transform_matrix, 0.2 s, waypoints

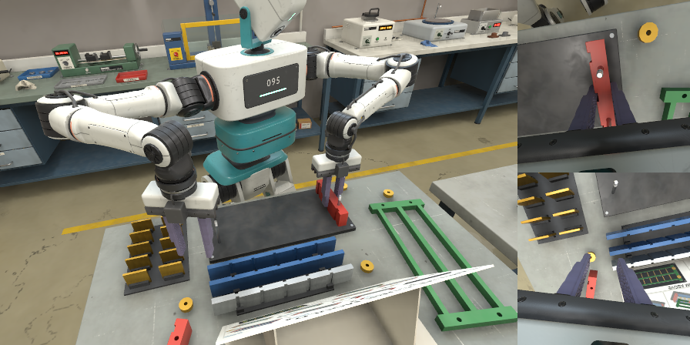R 410 -409 981, 0 0 -100, 66 75 0, 50. L 390 36 862, 0 -1 -100, 36 93 0, 26. Base. Camera 824 -507 1464, -68 44 -59, 57 82 -4
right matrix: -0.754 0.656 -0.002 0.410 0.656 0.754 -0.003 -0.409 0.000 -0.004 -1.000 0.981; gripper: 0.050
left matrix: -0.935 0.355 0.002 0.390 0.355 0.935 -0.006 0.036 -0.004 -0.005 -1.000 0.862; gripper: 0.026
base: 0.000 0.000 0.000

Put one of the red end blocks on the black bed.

right matrix: -0.754 0.656 -0.002 0.414 0.656 0.754 -0.003 -0.414 -0.001 -0.003 -1.000 0.982; gripper: 0.046
left matrix: -0.935 0.355 0.003 0.390 0.355 0.935 -0.006 0.036 -0.005 -0.005 -1.000 0.862; gripper: 0.046
